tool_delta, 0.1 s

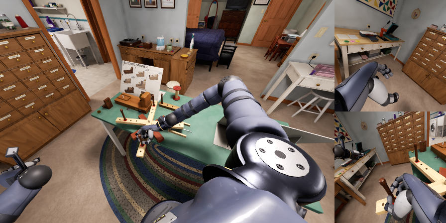R -148 564 314, -43 57 -70, -85 1 53, 2, tips 18 34 106, 19 56 108, 7 45 65, -10 42 57, -21 41 52. L -607 502 179, -48 57 66, 81 0 59, 49, tips 15 -15 124, 24 -78 126, 6 -78 125, -10 -40 66, -21 -39 59. Base. Head -36 45. Camera 661, 0 71 71, 100 0 0

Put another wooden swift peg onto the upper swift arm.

R500500500500500500498t499501499i500498499m500500500r501499500l500500500 L500500500500500500499t500500500i500500500m500500500r500500500l501500500 B500500500 E501500
